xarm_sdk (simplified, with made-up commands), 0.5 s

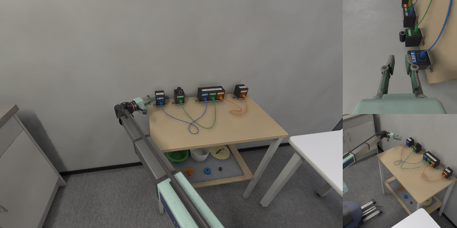R 972 128 133, 50 -87 0, 0 1 -100, 27. Base. Camera 40 156 709, 78 -13 -61, -16 -99 0
arm.set_servo_cartesian([971.6, 128.4, 132.9, -90.3, 0.2, -150.2])
arm.set_gripper_position(240)
base.move(0.0, 0.0, 0.0)

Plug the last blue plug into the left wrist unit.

arm.set_servo_cartesian([965.7, 129.4, 145.9, -90.1, 0.2, -150.4])
